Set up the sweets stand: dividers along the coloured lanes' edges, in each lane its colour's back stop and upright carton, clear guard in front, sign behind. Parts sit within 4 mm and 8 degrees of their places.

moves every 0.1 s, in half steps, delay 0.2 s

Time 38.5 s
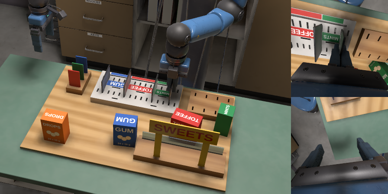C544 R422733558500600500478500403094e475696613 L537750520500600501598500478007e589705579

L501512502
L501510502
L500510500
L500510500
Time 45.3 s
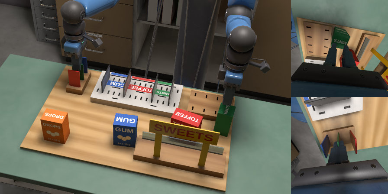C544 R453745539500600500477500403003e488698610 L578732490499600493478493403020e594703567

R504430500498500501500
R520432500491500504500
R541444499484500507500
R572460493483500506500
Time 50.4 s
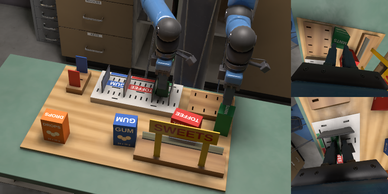C544 R529746520500600500479500402020e513694599 L578732490499600493478493403020e594703567

hold
hold
R501484502
R498468501
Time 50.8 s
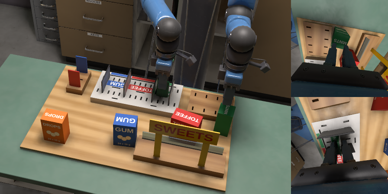C544 R529746520500600500479500402020e513694599 L578732490499600493478493403020e594703567

R490456502
R478452504500500500504
R448460506
R418474509
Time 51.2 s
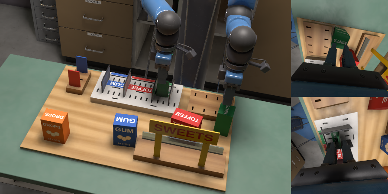C544 R526737521500600499479499402020e513694598 L579732490499600493478493403020e594703567

R398488512
R390496515
R389496513
R391496512
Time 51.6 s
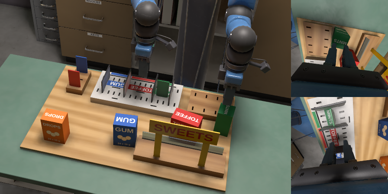C544 R506733523501600500479500402024e505696601 L578732490499600493478493403020e594703567

R391496512
R389498513
R389498513
R389498513501502502500
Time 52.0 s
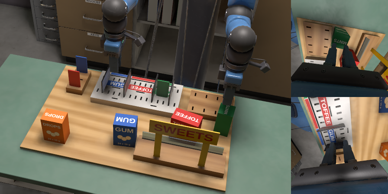C544 R481733526501600500479500402024e496696602 L579732490498600493478493403020e594703567

R396498513
R406502510
R427506509
R448508506
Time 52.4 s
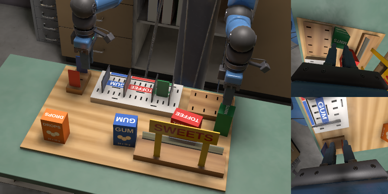C544 R458733529500600500478500402024e487694600 L578732490499600493478493403020e594703567

R471512504
R488512503
R498506501
hold
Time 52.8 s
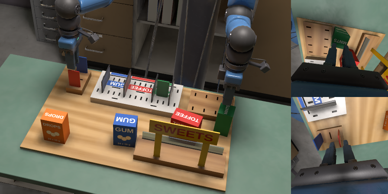C544 R450735530500600500478500402024e484693600 L578732490499600493478493403020e594703567

hold
hold
R500500500
R500502500
R500514500
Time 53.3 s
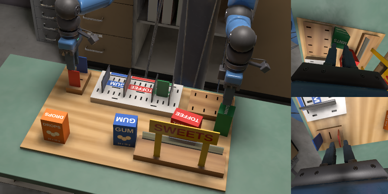C544 R450735530500600500478500402024e484693600 L578732490499600493478493403020e594703567

R503528501
R503538501
R501538502
R501530502
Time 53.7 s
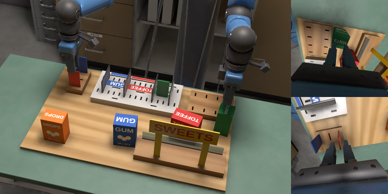C544 R451741529500600500478500402024e485693601 L578732490499600493478493403020e594703567

R500520500
hold
R500502500
R500500500500500500476
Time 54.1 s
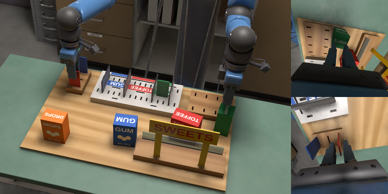C544 R451746530500600500478500402024e485694602 L578732490499600493478493403020e594703567

hold
hold
hold
hold
hold
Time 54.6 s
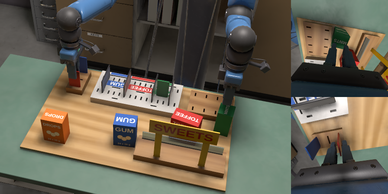C544 R451746530500600500478500402004e485694601 L578732490499600493478493403020e594703567

hold
hold
R500482500
R500464500
R503440501
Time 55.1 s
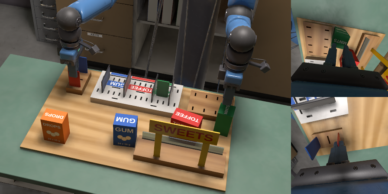C544 R451745530500600500478500402003e485694601 L578732490499600493478493403020e594703567

R509424500
R527430501496500502500
R547444501493500503500
R575462501488500503500
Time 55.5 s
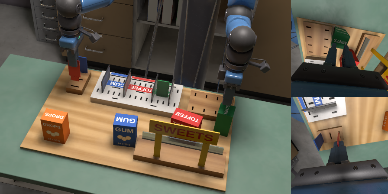C544 R453730529499600498478498402003e485693600 L578732490499600493478493403020e594703567

R599476501486500502500
R614486498487500501500
R617488495488500499500
R616490493492498497500
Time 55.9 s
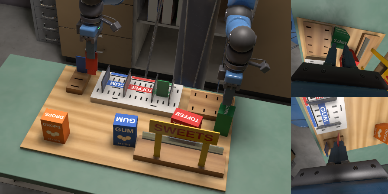C544 R473724529497599489478489403003e495698606 L578732490499600493478493403020e594703567

R615494491496498495500
R611500489500500496500
R601512489505500496500
R571532487516500497500
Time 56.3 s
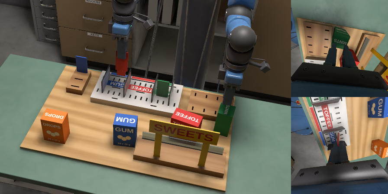C544 R499723527499599485478485403003e503699608 L578732490499600493478493403020e594703567

R542552485523500498500
R517558490519500498500
R502552495508500498500
R497536499502500499500
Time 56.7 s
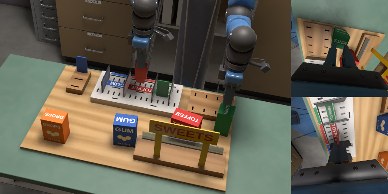C544 R510733525500600499478499402003e506696602 L579732490499600493478493403020e594703567

R499522503
hold
hold
hold
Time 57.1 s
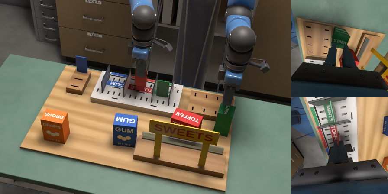C544 R509738525500600500478500402003e506697603 L578732490499600493478493403020e594703567

hold
R500502500
R500504500
R500508500
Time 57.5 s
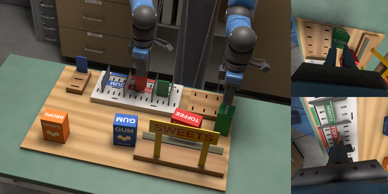C544 R510738525500600500478500402003e506697603 L578732490499600493478493403020e594703567

R500510500
R500510500
R501510502
R501510502
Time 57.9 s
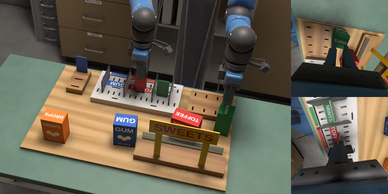C544 R510740524500600500478500402003e506697603 L578732490499600493478493403020e594703567

R500510500
R500510500
R500510500
R501510502
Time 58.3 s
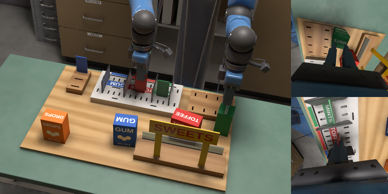C544 R510743524500600500478500402003e506697604 L578732490499600493478493403020e594703567

R501510502
R500510500
R500508500
hold
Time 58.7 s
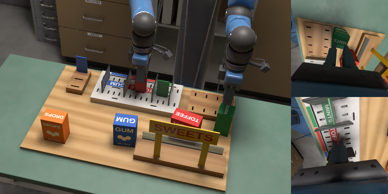C544 R510745525500600500478500402003e506697604 L578732490499600493478493403020e594703567

hold
R500500500500500500517
hold
hold
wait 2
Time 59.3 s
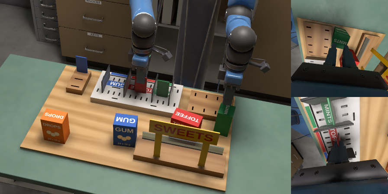C544 R510746525500600500478500402007e506697604 L578732490499600493478493403020e594703567

hold
hold
hold
hold
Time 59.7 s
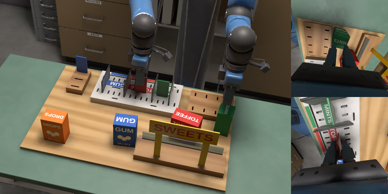C544 R510746524500600500478500402020e506697604 L578732490499600493478493403020e594703567

hold
R500482500
R498464501
R489454505
